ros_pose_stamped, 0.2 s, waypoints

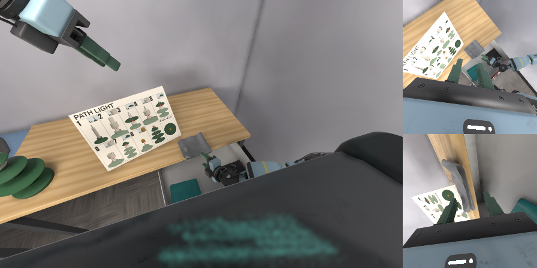R 441 -142 815, 87 28 -40, -40 -5 -91, 60. L 455 83 1318, 39 -41 -83, -73 -68 -1, 35. Base. Head -17 49. Camera 96 -23 1433, 63 -19 -75, -29 -96 0
right_pose: {position: {x: 0.4405, y: -0.1416, z: 0.8146}, orientation: {x: -0.659, y: 0.517, z: -0.305, w: 0.454}}
right_gripper: {position: 0.0604}
left_pose: {position: {x: 0.4545, y: 0.0829, z: 1.3183}, orientation: {x: 0.876, y: -0.382, z: 0.272, w: 0.115}}
left_gripper: {position: 0.0346}
base: {forward: 0.0000, left: 0.0000, turn_left: 0.000}
head: {pan: -0.299, tilt: 0.849}

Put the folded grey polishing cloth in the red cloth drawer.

right_pose: {position: {x: 0.4724, y: -0.1307, z: 0.8101}, orientation: {x: -0.660, y: 0.520, z: -0.299, w: 0.452}}
left_pose: {position: {x: 0.4544, y: 0.0827, z: 1.3181}, orientation: {x: 0.877, y: -0.381, z: 0.270, w: 0.115}}
base: {forward: 0.0007, left: -0.0001, turn_left: 0.000}
head: {pan: -0.297, tilt: 0.847}
